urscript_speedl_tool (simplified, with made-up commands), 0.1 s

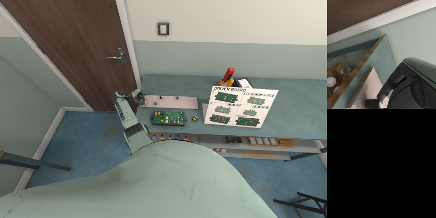R -163 847 620, 57 82 -1, 6 -4 100, 7, tips 19 36 149, 21 72 150, 8 53 80, -13 50 71. Base. Camera 899, 0 84 54, 100 0 0

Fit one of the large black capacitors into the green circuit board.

speedl(in_tool([-0.097, -0.046, -0.039, 0.00, 0.00, 0.00]), a=5)
rq_move(255)
set_thumb([0.000, 0.000, 0.000])
set_index([0.000, 0.000, 0.000])
set_middle([0.000, 0.000, 0.000])
set_ring([0.000, 0.000, 0.000])
set_base([0.000, 0.000, 0.00])
